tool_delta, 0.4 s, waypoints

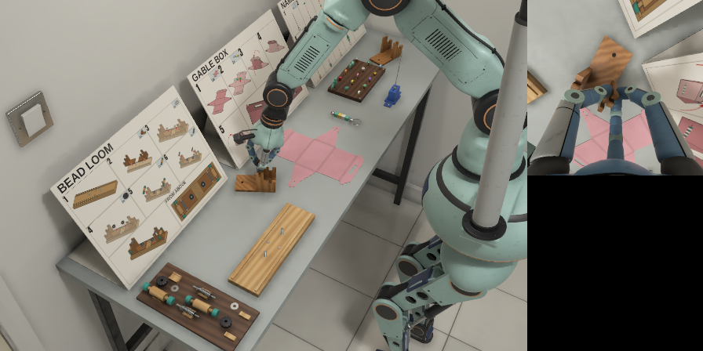R -12 1013 1063, -20 98 0, 0 0 100, 3, tips 0 -13 146, 6 6 145, -6 5 144. Base. Camera 1070, 0 71 71, 100 0 0

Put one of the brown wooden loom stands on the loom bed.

R507495457501499496498t500517490i488485489m512487490
